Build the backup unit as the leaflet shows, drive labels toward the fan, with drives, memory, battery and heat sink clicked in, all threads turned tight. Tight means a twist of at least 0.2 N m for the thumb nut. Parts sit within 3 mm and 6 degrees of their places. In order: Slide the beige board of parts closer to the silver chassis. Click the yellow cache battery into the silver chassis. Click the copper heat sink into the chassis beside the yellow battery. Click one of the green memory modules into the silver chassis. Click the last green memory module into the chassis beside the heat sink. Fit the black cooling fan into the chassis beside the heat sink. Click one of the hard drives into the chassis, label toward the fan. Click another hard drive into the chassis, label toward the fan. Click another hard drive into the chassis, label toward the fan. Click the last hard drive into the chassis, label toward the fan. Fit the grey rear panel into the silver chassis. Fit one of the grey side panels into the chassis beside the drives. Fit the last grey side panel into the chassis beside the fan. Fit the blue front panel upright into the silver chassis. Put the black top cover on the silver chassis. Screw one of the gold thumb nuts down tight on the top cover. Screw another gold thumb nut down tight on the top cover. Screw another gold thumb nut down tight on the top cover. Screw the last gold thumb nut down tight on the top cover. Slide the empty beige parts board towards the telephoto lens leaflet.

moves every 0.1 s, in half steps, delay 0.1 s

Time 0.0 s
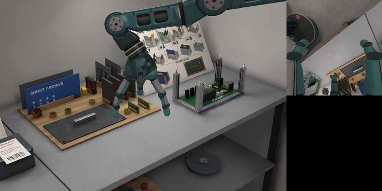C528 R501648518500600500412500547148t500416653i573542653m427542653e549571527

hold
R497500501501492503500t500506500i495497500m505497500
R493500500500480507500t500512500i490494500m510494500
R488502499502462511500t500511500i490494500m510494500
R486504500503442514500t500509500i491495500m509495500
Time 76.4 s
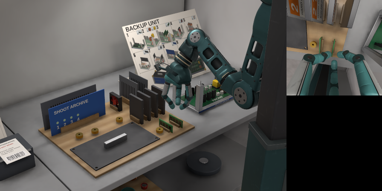C528 R532681578500600500593500537020t500482652i516509652m484509652e584646534

hold
hold
hold
R500500500500496500500
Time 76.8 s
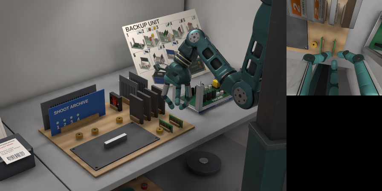C528 R532681578500600500593500537020t500482652i516509652m484509652e584646534

R500502500500490500500
R500506500500482500500
R499512502500474500500
R499516502500470500500
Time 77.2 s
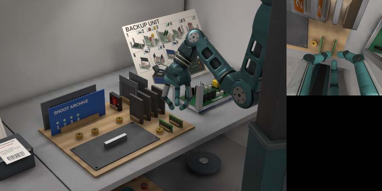C528 R532682578500600500589500545020t500482652i516509652m484509652e584646535

R499518502500470500500
R500516500500472500500
R500516500500478500500
R500516500500486500500
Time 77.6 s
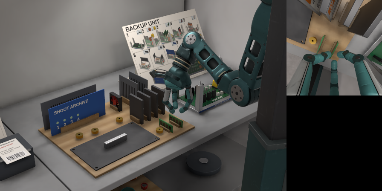C528 R532685578500600500578500563020t500482652i516509652m484509652e582645537

R500516500500492500500
hold
R500504500
hold
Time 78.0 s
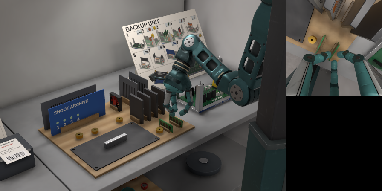C528 R532688578500600500575500567020t500482652i516509652m484509652e582645537

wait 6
R503510499
R504520501
R503530499
R500534500t500503500i498499500m502499500
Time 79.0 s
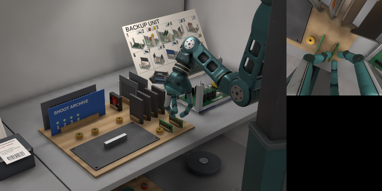C528 R532690578500600500575500567020t500482652i516509652m484509652e582646537

R500530500t500504498i496498498m504498498
R500520500t500512494i485492492m515491492
R500510500t500502499i498499499m503499499
Rt500508497i491495495m509495495
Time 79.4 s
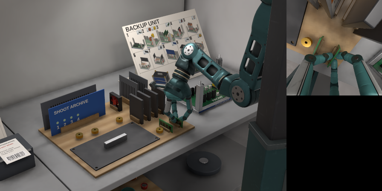C528 R532696578500600500575500567005t500488650i509505649m491505649e583646536

Rt500514493i486492491m514492491
Rt500522486i476486481m524486481
Rt500523485i476486480m524486480
Rt500524485i475486479m525486479
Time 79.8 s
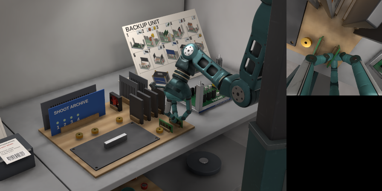C528 R532696578500600500575500567000t500489650i506503648m494503648e583646536

hold
hold
R500488500
R500476500
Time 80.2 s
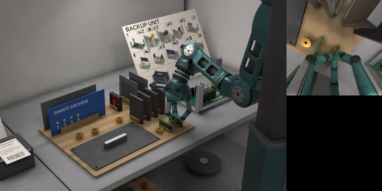C528 R532695578500600500575500567000t500489650i506503648m494503648e583646536

R500470500
R500476500
R501486498
hold
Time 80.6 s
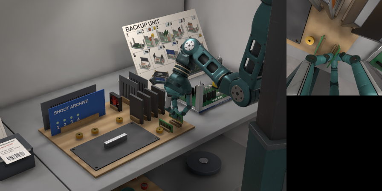C528 R532690578500600500575500567000t500489650i506503648m494503648e583646537

R500500500
hold
R500498500
R500484500
R499466502
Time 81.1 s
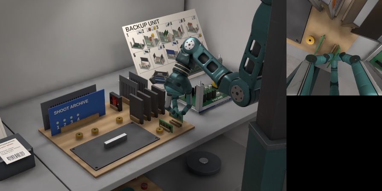C528 R532690578500600500575500567000t500489650i506503648m494503648e583646537

R494448508501504503500
R489434516503506507500
R480420530505510513500
R474410541506514519500
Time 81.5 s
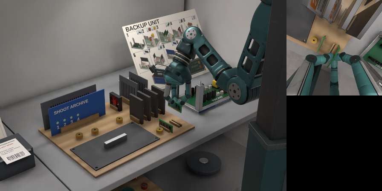C528 R530676581495600502577502564000t500489650i506503648m494503648e580645541

R477406555507518522500
R483410564507518522500
R496426573506514519500
R510444580507512515500
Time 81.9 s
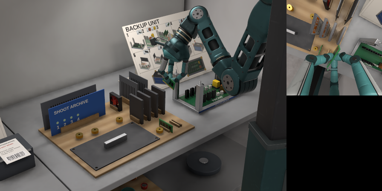C528 R526660592483598508583510555000t500489650i506503648m494503648e578642548

R528466590508512510500
R541484596508510506500
R553504600507508500500
R561518595509506494500
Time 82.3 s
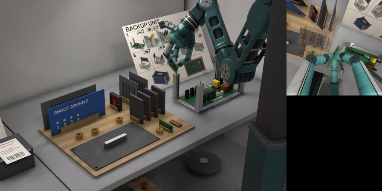C528 R532654610477596514586513550000t500489650i506503648m494503648e578638559

R567532590508504491500
R570540582508500488500
R573548577506498485500
R576554569504496483500
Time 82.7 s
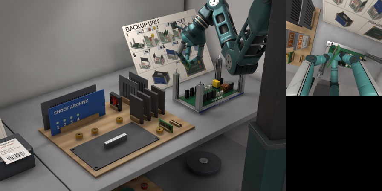C528 R547662631485597519587504549000t500489650i506503648m494503648e583633569

R578560559500492483500
R581566548494488484500
R578570534487484484500
R573570521483482486500
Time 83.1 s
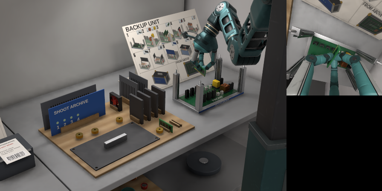C528 R564676641494599514583497556000t500489650i506503648m494503648e587627578

R557560503481484489500
R537550489481486492500
R519536486488490496500
R507526490494494498500
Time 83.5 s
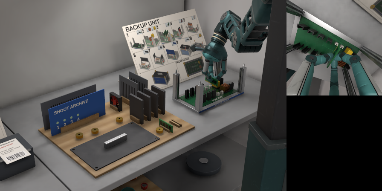C528 R572686640499600502577500564000t500489650i506503648m494503648e589622584

R501514496
hold
hold
hold
R501502498505502503500
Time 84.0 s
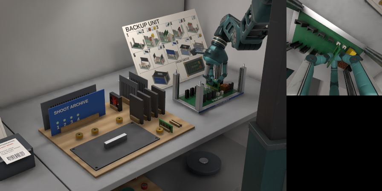C528 R573688639499600501576500565000t500489650i506503648m494503648e589620585

R501504498507502507500
R502506497509502508500
R501506498510500507500
R503510499508496506500
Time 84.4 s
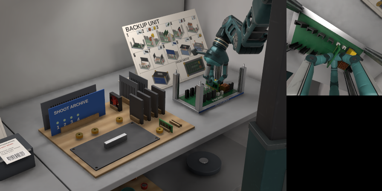C528 R573689639495600506577500564000t500489650i506503648m494503648e591624581

R502514501507494505500
R502510497505498503500
R503506492503504502500
R502504497497506498500
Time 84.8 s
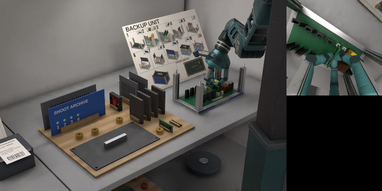C528 R573691639492599510575500566000t500489650i506503648m494503648e592626580

R501506503492504494500
R499506504490502493500
R499506502492502494500
R499504502493498495500
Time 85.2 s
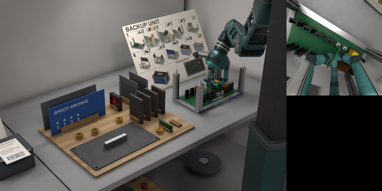C528 R573692639495600506577500564000t500489650i506503648m494503648e591624582

R497506501495494497500
R497506501496496495500
R496508502496502495500
hold
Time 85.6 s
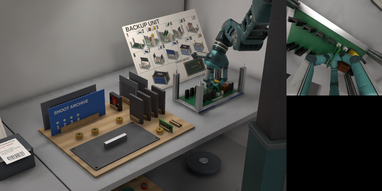C528 R573693639498600502576500565000t500489650i506503648m494503648e590620585

R499506502
hold
hold
R499508502
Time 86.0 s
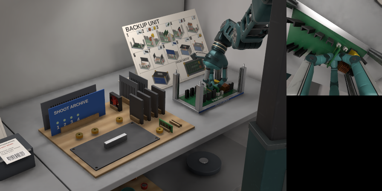C528 R573693639499600501577500564000t500489650i506503648m494503648e590619586

R500516500
R498520499
R498524499
R498530499498500499500
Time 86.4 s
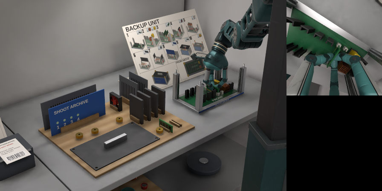C528 R573694639499600502577500564000t500489650i506503647m494503648e590618587

R498534499
hold
Rt500523485
hold
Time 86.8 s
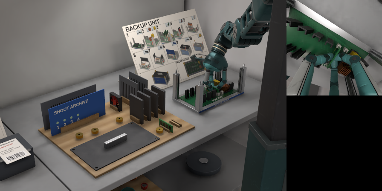C528 R573695640499600501577500564000t500489650i505503647m495503647e590617589

hold
R498514499
R500506500500500500500t500523486i476486480m523486480
R500504500t500516491i484491488m516491488
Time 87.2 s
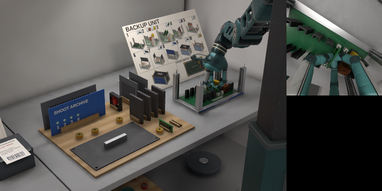C528 R573695640499600501577500564000t500489649i505503647m495503647e590617588

Rt500502499i499500499m501500499
Rt500491502i511506504m489506504
Rt500490503i513507505m487507505
Rt500490503i514508505m486508505
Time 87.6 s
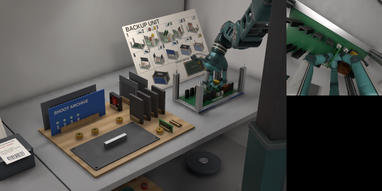C528 R573695639499600501577500564004t500487650i508504648m492504648e590618587

R499498502t500496502i507504503m493504503
R500484500t500499500i502501501m497502501
R500470500500502500500t500501500
R496456499502504501500
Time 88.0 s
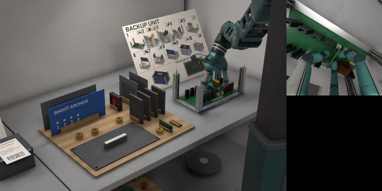C528 R573695640499600501577500564027t500478653i519511653m481511653e590619587

R488448499502506501500t500503500i497499500m503499500
R472448498502514501500t500505498i493496497m507496497
R457450495504522501500t500502500i498499500m502499500
R440454478502528501500m501500500
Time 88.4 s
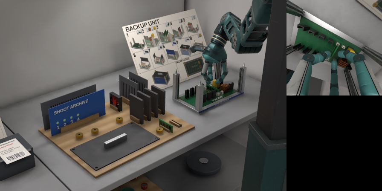C528 R571685640498600503580500560022t500481652i517510652m483510652e589623583

R429456458499532502500
R424460441494532501500
R425466429493530500500
R424472423496532499500
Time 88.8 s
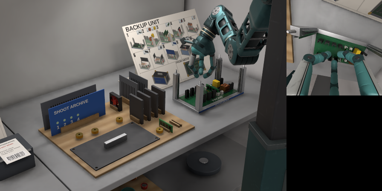C528 R557675632499600503591500542021t500481653i516509653m484509652e584630574

R424478421497534501500
R426482417499534502500
R430488415499534502500
R436492410497534501500
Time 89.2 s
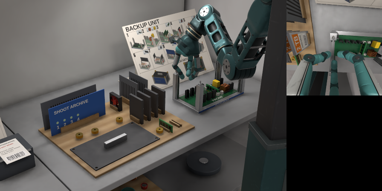C528 R542670616499600501598500520021t500481653i516509653m484509652e579637561

R441496406497532501500
R446502402500532500500
R452510401500532500500
R458518398500532500500
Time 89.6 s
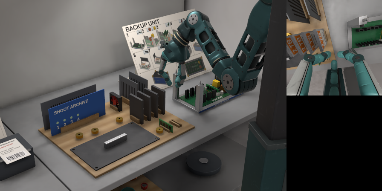C528 R528670594500600501600500494021t500481653i516509653m484509652e578644542

R467526400497530501500
R475540410499526502500
R483550425500522500500
R490558447500516500500
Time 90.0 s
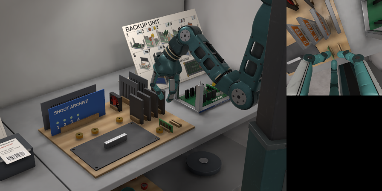C528 R522675577500600500597500476021t500481653i516509653m484509652e583646532

R495558468
R499548487499504502500
R501532496
R500516500
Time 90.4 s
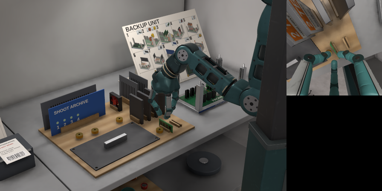C528 R521686569500600500595500468021t500481653i516509653m484509652e589647525

hold
hold
hold
R500508500
R500518500
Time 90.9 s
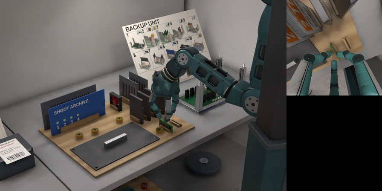C528 R521688569499600500595501468021t500481653i516509653m484509652e589647525

R500528500
R500532500500498500500t500503500i497498500m502499501
R500528500t500504498i495497497m504498498
R500520500t500511495i486492492m513492493
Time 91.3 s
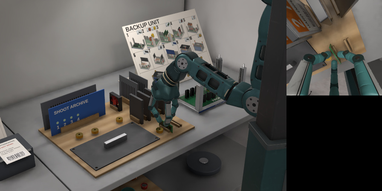C528 R521693569500600500595500468020t500482653i516509653m484509652e590647525

Rt500501500i499500500m501499500
hold
Rt500499500i499500500m501500500
Rt500509495i488493493m512493493
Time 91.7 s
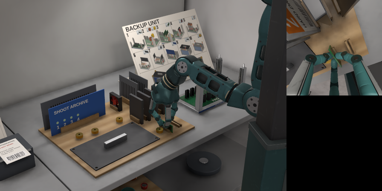C528 R521695569499600500595501469011t500486652i512507651m489507651e590647525

Rt500519489i476486483m523487483
Rt500525485i470483475m529483475
Rt500521487
hold
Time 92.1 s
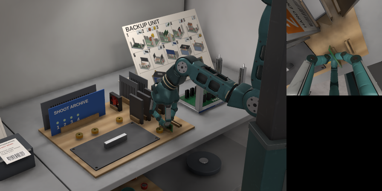C528 R521695569499600500595501469000t500493648i509505650m494504648e590647524

R502500501m526485478
hold
hold
R500488500
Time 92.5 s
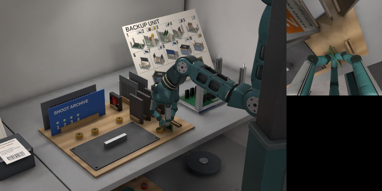C528 R521695569499600500595501469000t500494648i510505650m494503648e590647524

R500476500
R500472500
R500476500
R500486500
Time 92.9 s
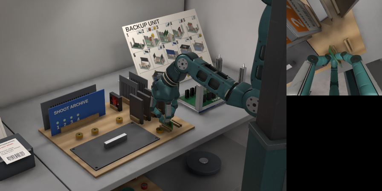C528 R521691569499600500595501469000t500494648i510505650m494503648e590647525

hold
hold
R500484500
R501464503
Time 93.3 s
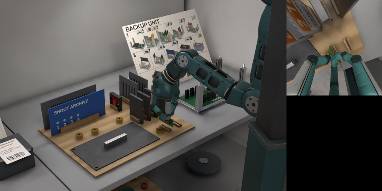C528 R521690569499600500595501469000t500494648i510505650m494503648e590647525

R503438514
R505424528
R508418549501502498500
R514426568
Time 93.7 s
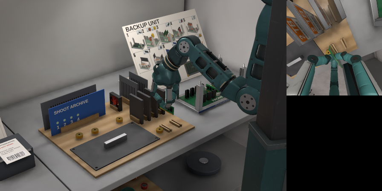C528 R522676573499600500595501469000t500494648i509505650m494503648e586647528

R525438587
R534454599500502500500
R544468606
R549480604503502499500
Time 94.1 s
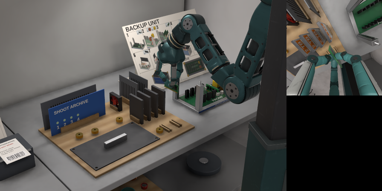C528 R527665591499600501594501467000t500494648i509505650m494503648e578644540

R557490605503502499500
R563500599503502499500
R570508596502502501500
R573512592503502502500
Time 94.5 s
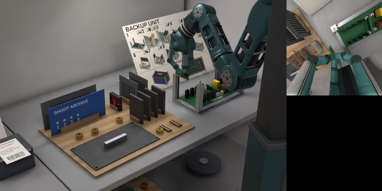C528 R539663612499600502594501466000t500494648i509505650m494503648e578641552

R578518588
R581524580503502499500
R585534573503504499500
R587540567
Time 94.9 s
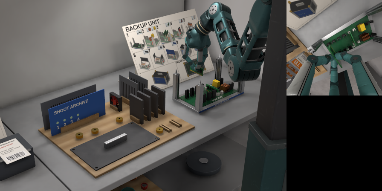C528 R555668630498600503594503465000t500494648i509505650m494503648e583638562

R585550556504502501500
R579558547504502501500
R562562533
R544558521
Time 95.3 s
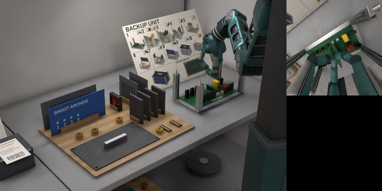C528 R573680642498600505593504463000t500494648i509505650m494503648e592635567

R522548508
R506532502
R500516500
R498506499500502500500
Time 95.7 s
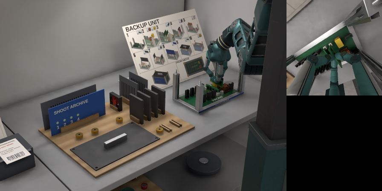C528 R576687643498600505593504463000t500494648i509505650m494503648e593635568

hold
hold
R500502500499500497500
R500502500496500495500
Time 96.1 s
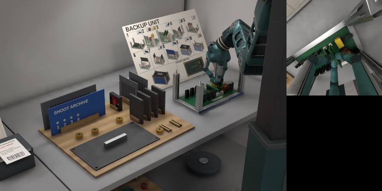C528 R576688643498600505593503462000t500494648i509505650m494503648e593635567

R499504502490500493500
R499504502487500491500
R499504502488500492500
R499504502492500494500
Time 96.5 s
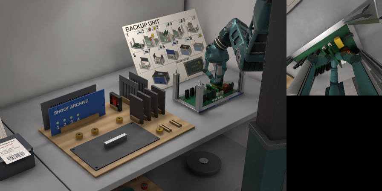C528 R576689643503600498593496462000t500494648i509505650m494503648e592633571

R498508499492496494500
R498512499493494495500
R498510503496498495500
R495508507499504497500
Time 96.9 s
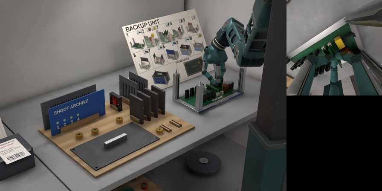C528 R575691643507599493593491465000t500494648i509505650m494503648e590630575

R497504505503504502500
R500504500509504508500
R499506497512504508500
R499506497508504506500
